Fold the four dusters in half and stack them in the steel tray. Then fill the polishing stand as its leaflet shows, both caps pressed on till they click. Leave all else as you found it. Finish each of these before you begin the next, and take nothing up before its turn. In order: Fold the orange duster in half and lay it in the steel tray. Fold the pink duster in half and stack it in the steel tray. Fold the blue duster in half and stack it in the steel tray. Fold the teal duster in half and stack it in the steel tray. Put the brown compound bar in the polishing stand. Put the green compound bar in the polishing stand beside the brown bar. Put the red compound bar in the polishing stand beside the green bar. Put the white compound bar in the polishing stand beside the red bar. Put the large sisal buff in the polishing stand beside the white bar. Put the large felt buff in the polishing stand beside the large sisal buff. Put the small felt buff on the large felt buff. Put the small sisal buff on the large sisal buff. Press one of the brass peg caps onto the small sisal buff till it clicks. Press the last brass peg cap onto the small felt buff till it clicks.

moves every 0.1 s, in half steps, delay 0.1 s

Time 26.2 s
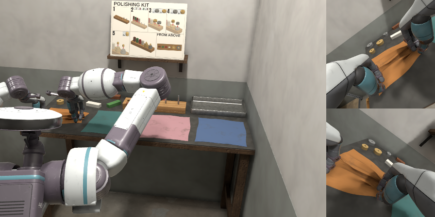C525 R390689619500600500511500599005t522545653i530570655m506570654e497614559 L343689613500600500489500401005t521455653i530430654m506429654e245664528

hold
hold
hold
R500504496 L499502497
R500504491497502501500i500500499
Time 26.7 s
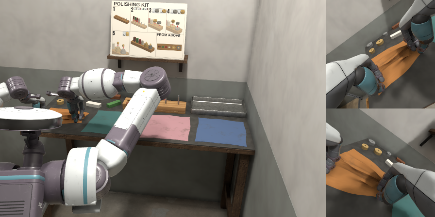C525 R390689619500600500511500599005t522545653i530571655m506571654e497614559 L343689613500600500489500401005t521455653i530430654m506429654e245664528

R500504487e504506502 L498502495
R499504484 L499502493498502499500
R498504479 L498502490t500501500
R495504475i500497499 L498502490500500500500
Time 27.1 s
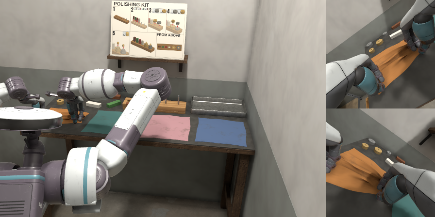C525 R390689616499600499512501599007t522545653i530573655m506571655e498615559 L343689612500600500488500401004t522454653i530429655m506429654e244665528

R496504473i500496499 L499502488t500502500
R498504474i500495499 L499502488
R498504474 L497502487
R496504473i500494499 L497502489
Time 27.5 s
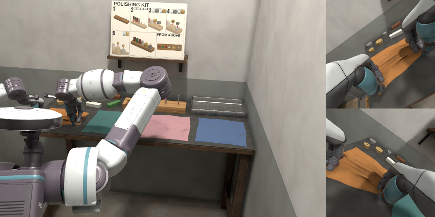C525 R390689611499600500512500599007t522545653i530573655m506571655e498613558 L343689609500600500488500401005t521454653i530429655m506429654e243665526

R496504473i500494499 L498502490e496494494
R496504473i500494499 L499502488i501501500e496494494
R497504471i500494498 L497504487e492496489
R497504471 L497504487i500502500e496500494
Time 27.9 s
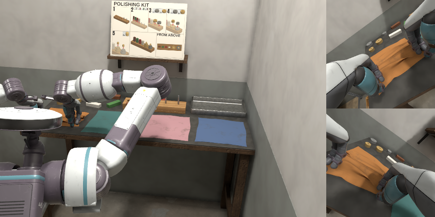C525 R389689606499600500512500599006t522545653i530572655m506571655e498612557 L342689607500600500489500401006t521455653i530428655m506429654e242664525

R496504473 L498504486i500504499
R495502475 L498504486t500499500
R498502474e500500500 L498504486i500506498
R498502474 L498504486i499506498
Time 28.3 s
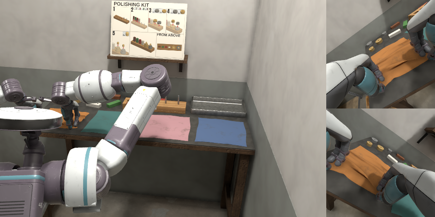C525 R388689600499600499512501599004t522545653i530569654m506571655e497611556 L342689605500600500489500401006t521455653i531427655m506429654e241664523

R498502474i500501500 L500504487
R496502473i500503501m500499500 L497502487
R497502476i500504501m500498499 L497502487
R497502480 L499502488t500501500
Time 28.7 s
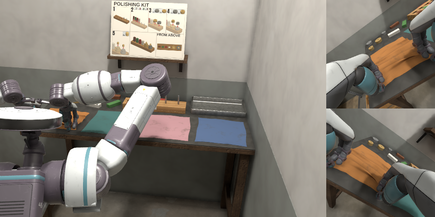C525 R388689595500600499512501599005t522545653i530569654m506572655e497610556 L341689602500600500489500401002t522453653i530432654m506429654e240664522

R497502485500500500500m500497499 L500502491t500502501i500499500
R497502487 Lt500503501
Rm500500501 L499502497i500499500
Ri500497500 Lt499504501i500499500m499500500
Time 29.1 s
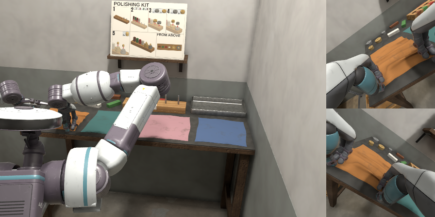C525 R387689592500600500512500599005t522545653i530573655m506570654e497608555 L341689600500600500488500401002t522453653i530431654m506429654e239664521

Rm500501500
Lt499505501i500499500
R500502500t500499500m500502500 Lt499507501i500497501m500498501
R500498500t500495500i499502499m500505500 L502496501t499511501i500493501m500494501
R498492499t500492500i499507499m500508500 L502490501t500516501i500489501m500489501
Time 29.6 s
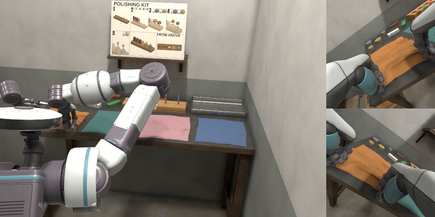C525 R387689592500600500512500599006t522545653i530572655m506571654e497608555 L341689600500600500488500401004t521454653i530430654m505429654e239664520

R499482502500498500500t500489500i499512499m500510500 L501482503t500513500i500488500m500488500
R500476504t500489500i500512500m500511500e505498496 L501476503t501509500i500489500m500489500
R501474507t500488500i501512500m500511500e505498496 L502476505t500507500i500490500m501490500
R502478510498500499500t500488500i501511500m500511500e502496496 L500480509t500508500i500490500m500490500
